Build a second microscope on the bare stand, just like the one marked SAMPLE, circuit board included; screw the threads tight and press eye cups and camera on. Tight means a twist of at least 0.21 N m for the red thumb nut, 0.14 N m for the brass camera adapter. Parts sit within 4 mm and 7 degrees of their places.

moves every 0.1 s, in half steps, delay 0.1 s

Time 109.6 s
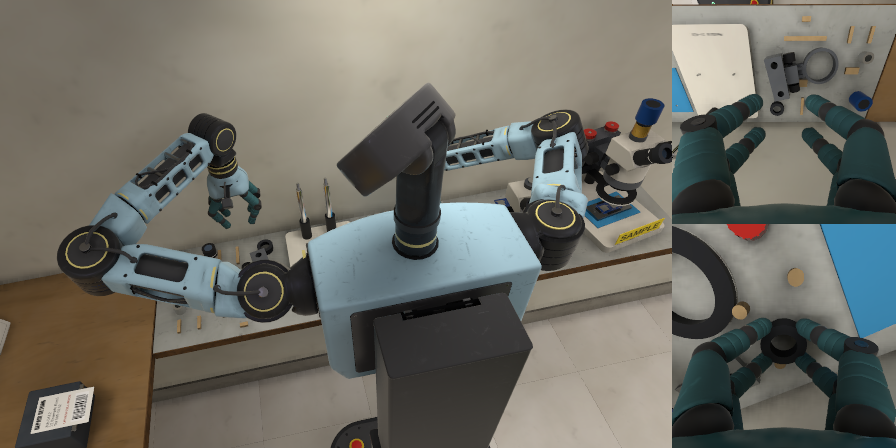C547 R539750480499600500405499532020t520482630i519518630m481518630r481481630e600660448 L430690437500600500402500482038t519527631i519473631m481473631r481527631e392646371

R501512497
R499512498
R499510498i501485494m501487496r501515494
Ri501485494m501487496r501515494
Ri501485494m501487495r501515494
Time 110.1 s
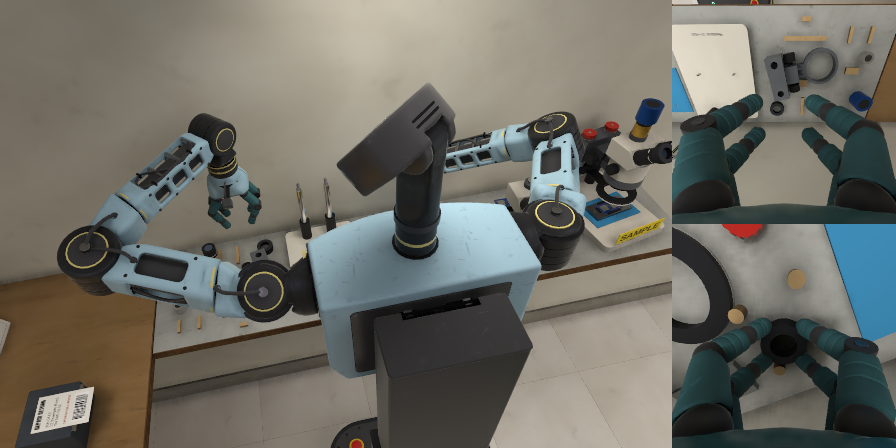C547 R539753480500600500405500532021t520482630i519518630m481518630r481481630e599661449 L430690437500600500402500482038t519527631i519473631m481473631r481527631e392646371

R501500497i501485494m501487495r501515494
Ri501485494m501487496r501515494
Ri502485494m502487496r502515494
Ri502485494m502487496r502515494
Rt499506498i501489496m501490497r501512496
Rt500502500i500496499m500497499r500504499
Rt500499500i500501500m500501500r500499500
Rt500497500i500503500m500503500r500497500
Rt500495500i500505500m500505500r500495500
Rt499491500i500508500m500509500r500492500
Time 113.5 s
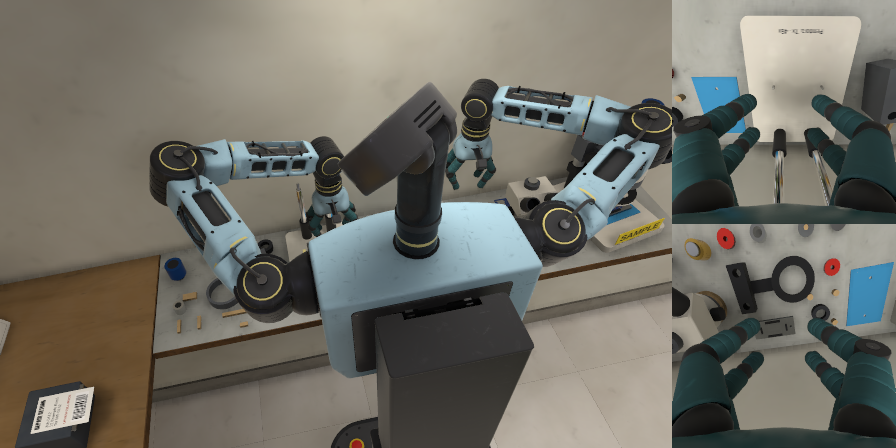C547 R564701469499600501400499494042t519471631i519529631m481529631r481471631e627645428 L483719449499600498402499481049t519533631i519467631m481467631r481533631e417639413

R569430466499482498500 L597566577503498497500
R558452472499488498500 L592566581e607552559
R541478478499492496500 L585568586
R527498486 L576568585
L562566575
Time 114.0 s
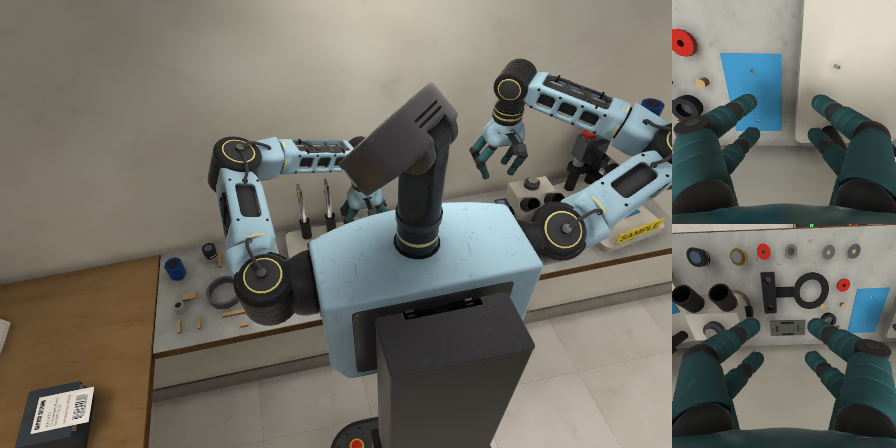C547 R577689464500600501401500483042t519471631i519529631m481529631r481471631e635648416 L502732465500600498402499480049t519533631i519467631m481467631r481533631e439649427

R502506495497498499500 L549560563
L531548544
L518536525
R499498496
L501510504
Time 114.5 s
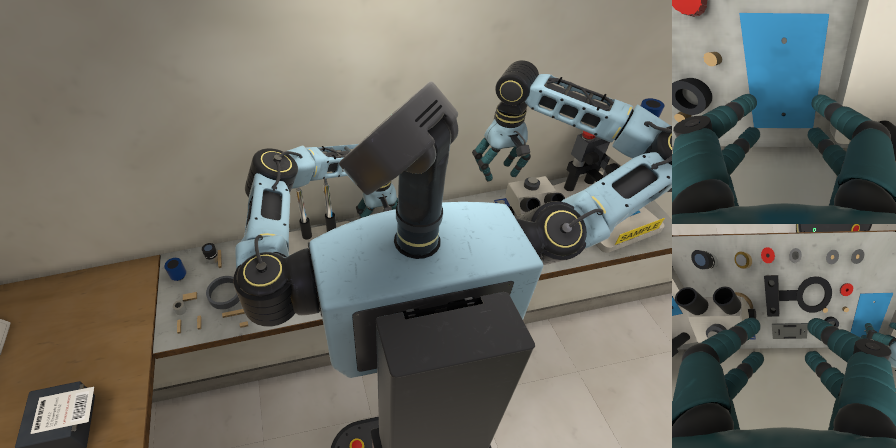C547 R578690463500600499402500482042t519471631i519529631m481529631r481471631e636648416 L510743476500600499402500480049t519533631i519467631m481467631r481533631e454660431

hold
hold
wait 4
R496498495 L495498498
R494498496
hold
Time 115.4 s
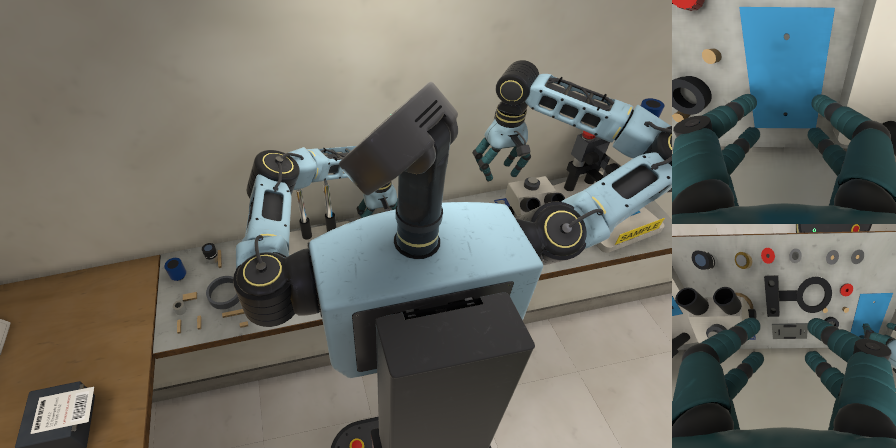C547 R578690463500600499402500482042t519471631i519529631m481529631r481471631e636648415 L511744476501600500402500480049t519533631i519467631m481467631r481533631e454661431

hold
hold
hold
L499504496
L497510497
L497522497501500502500
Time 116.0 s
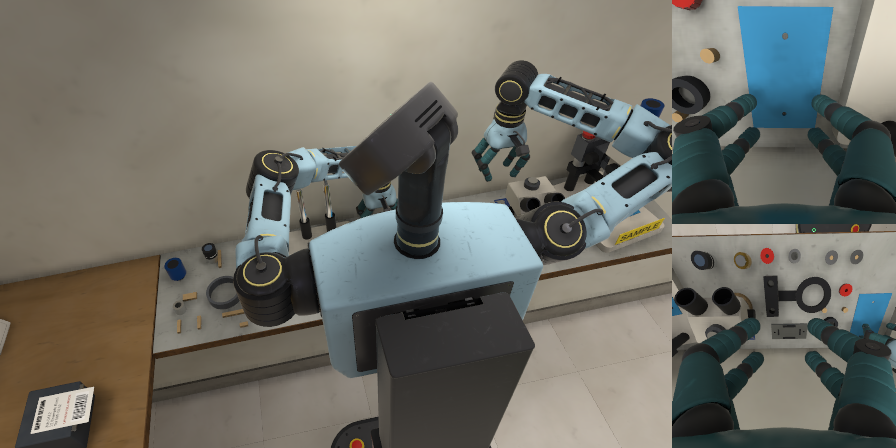C547 R578690463500600499402500482042t519471631i519529631m481529631r481471631e636648416 L510744476501600500402500480049t519533631i519467631m481467631r481533631e454661431

L497532497
L499540496e517522500
L499542496e517524500
L499534498e515518499
L497524499
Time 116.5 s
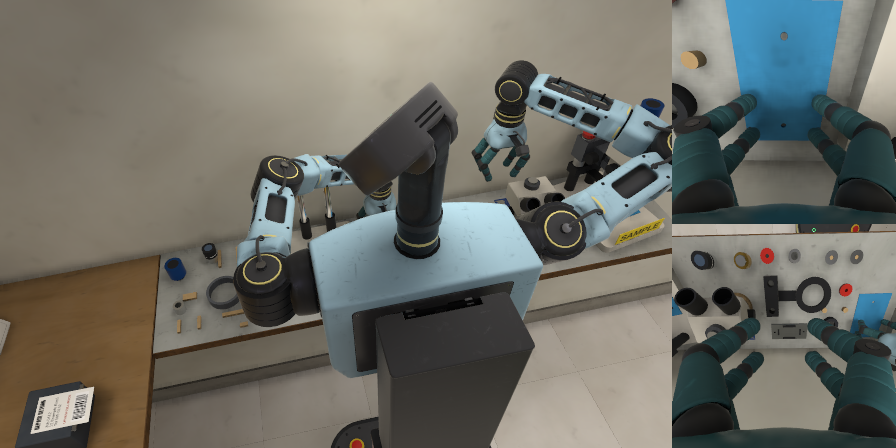C547 R578690463500600499402500482042t519471631i519529631m481529631r481471631e636648416 L510751476500600500402499480049t519533631i519467631m481467631r481533631e456665431

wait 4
Lm500499500
L499502496
hold
L499500496
L499500492
L501500487i500499500m500499500
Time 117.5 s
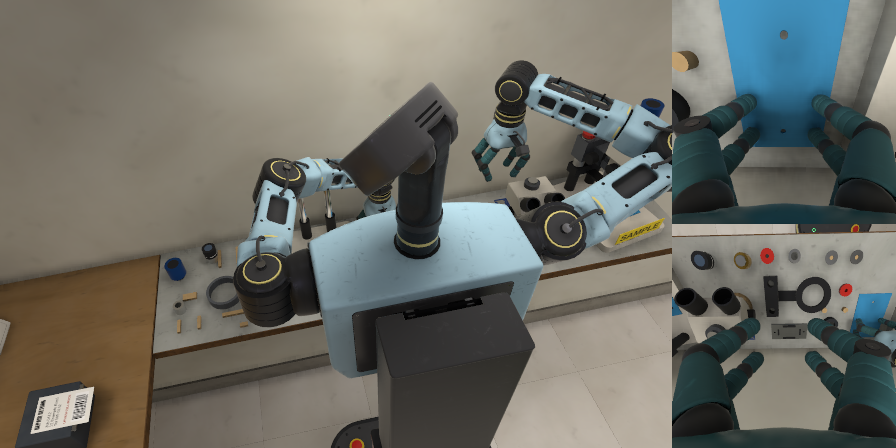C547 R578690463500600499402500482042t519471631i519529631m481529631r481471631e636648416 L510753476500600500402500480050t519533631i519467631m481467631r481533631e457666431

L502502478
L503500469
L504500458
L507500449t500501500
L510502441
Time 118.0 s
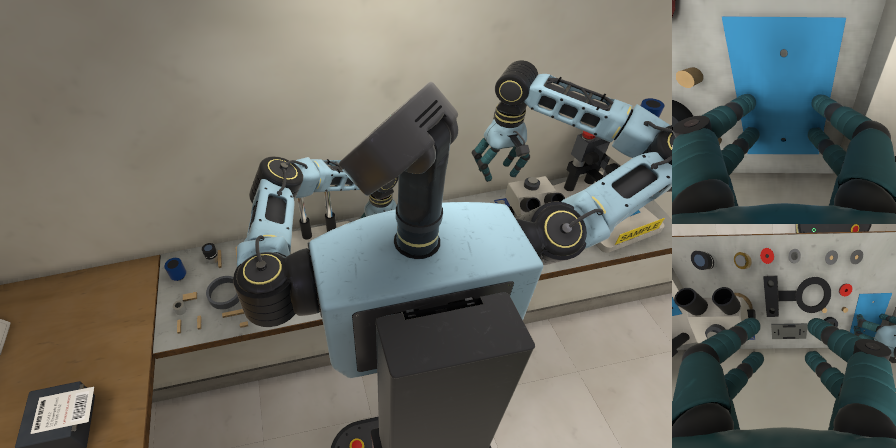C547 R578690463500600499402500482042t519471631i519529631m481529631r481471631e636648416 L511753473500600500402500481050t519533631i519467631m481467631r481533631e455665431

L511502438
L510502435
L510500435i500500501
L511502432
L512502434
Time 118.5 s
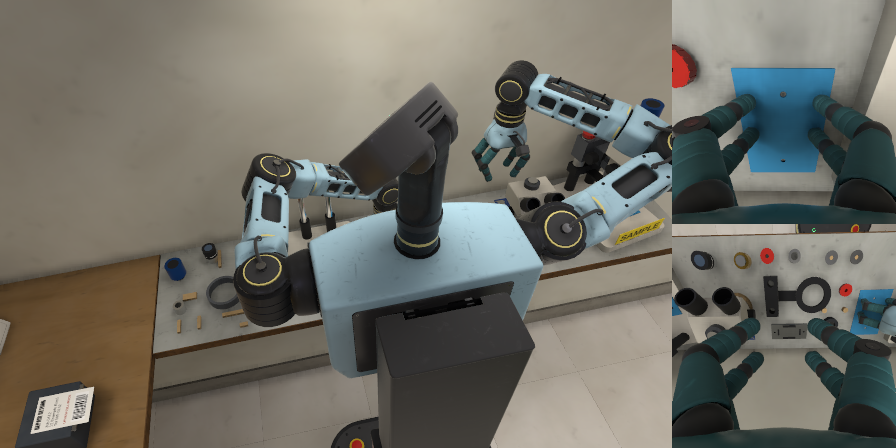C547 R578690463500600499402500482042t519471631i519529631m481529631r481471631e636648416 L513753460500600500402500480051t518534631i519467631m481467631r481533631e452663431

L511502432
L511502432t500499500
L511502432
L510502435
L510502435
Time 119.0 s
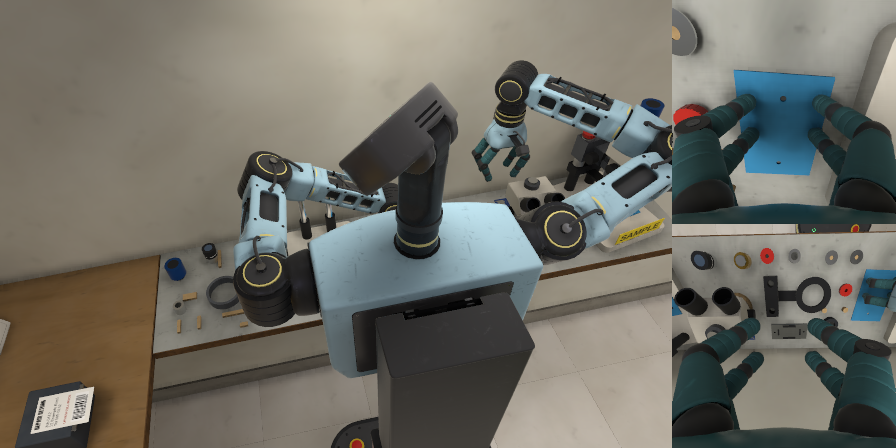C547 R578690463500600499402500482042t519471631i519529631m481529631r481471631e636648416 L516753448500600500402500480051t518533631i519467631m481467631r481533631e451661431

L510502435
L510502435
L511502436
L510502445
L507502455
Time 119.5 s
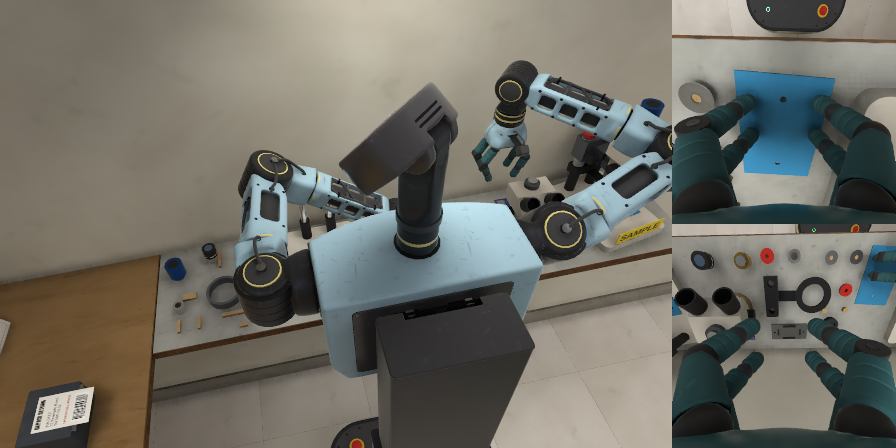C547 R578690463500600499402500482042t519471631i519529631m481529631r481471631e636648416 L518753435500600500402500480050t518533631i519467631m481467631r481533631e451661431

L505502466i500500499
L503502473
hold
hold
hold
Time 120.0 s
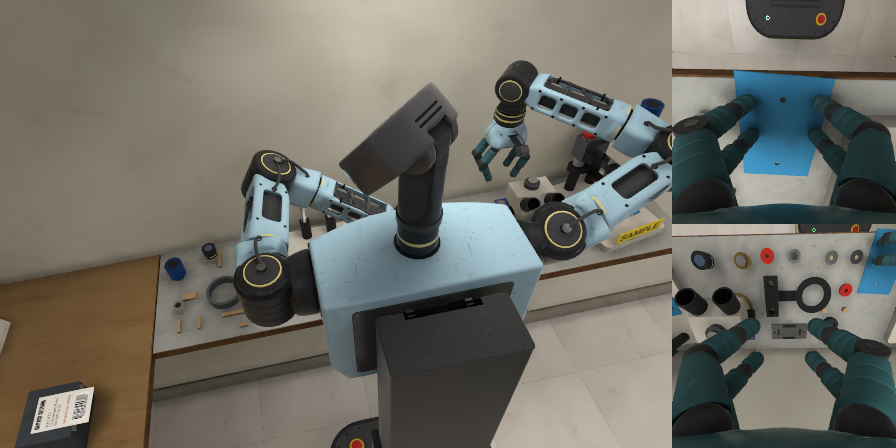C547 R578690463500600499402500482042t519471631i519529631m481529631r481471631e636648416 L519753429500600500402500480050t518533631i519467631m481467631r481533631e453661431

Li500500501
Lt500501500m500501500
hold
L499496498
L499490498
L499476498
L499460498
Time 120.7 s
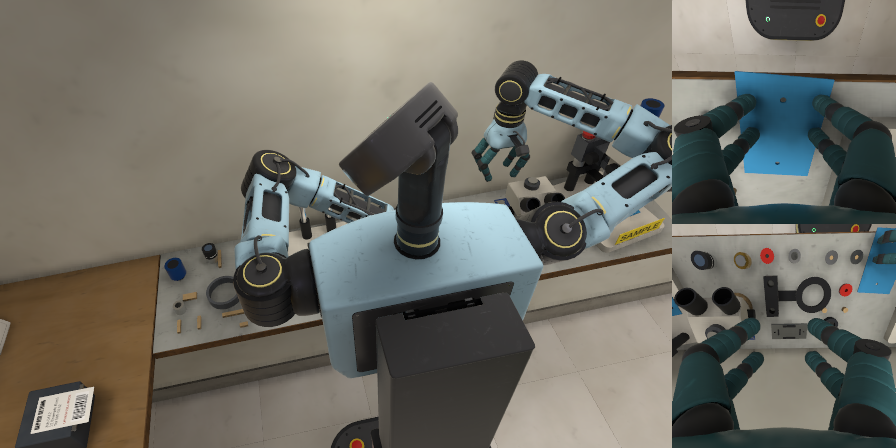C547 R578690463500600499402500482042t519471631i519529631m481529631r481471631e636648416 L519753428500600500402500480051t518533631i519467631m481467631r481533631e452661431

L497446503500502500500
L498438511500506500500
L496444525500508500500
L496460540500508500500
L493484551500508500500
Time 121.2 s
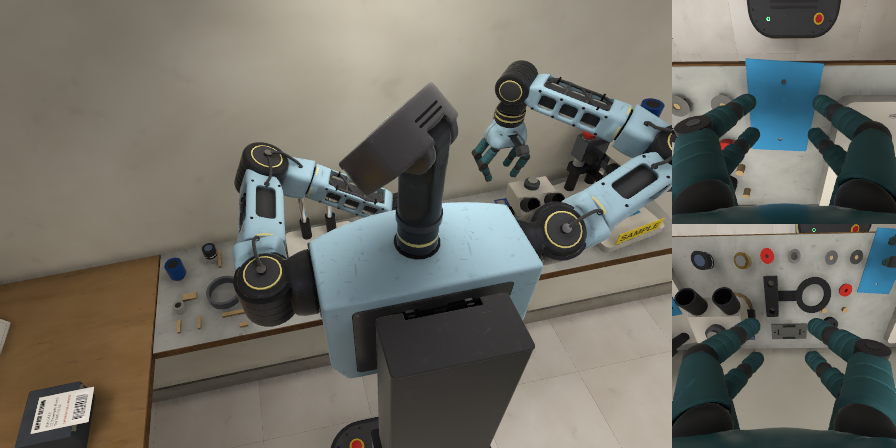C547 R577690463500600499402500482042t519471631i519529631m481529631r481471631e636648416 L519742431500600500401500483051t518534631i519467631m481467631r481533631e450656431

L493506556
L493518550500506500500
L495518538e507508502
L496512523
hold
